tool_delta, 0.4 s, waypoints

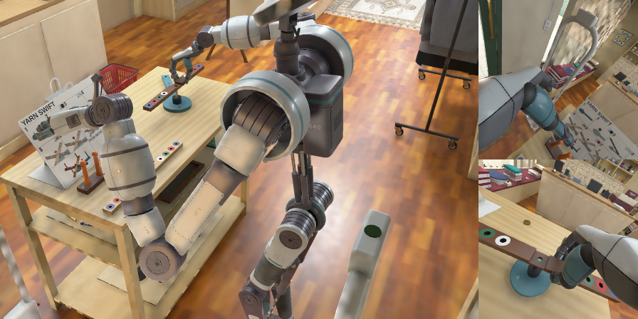R -266 1062 2029, -7 99 -14, -90 0 44, 34, tips 22 30 153, 30 84 155, 6 85 154. L -534 799 1227, -40 57 72, 84 -10 54, 119, tips 21 14 152, 30 -130 154, 6 -130 154. Base. Camera 1182, 1 61 80, 100 -1 0

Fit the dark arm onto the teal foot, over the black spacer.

R500500505499500501485t503531490i499478493m501489496 L500500499t500500500i500500500m500500500 B500500500
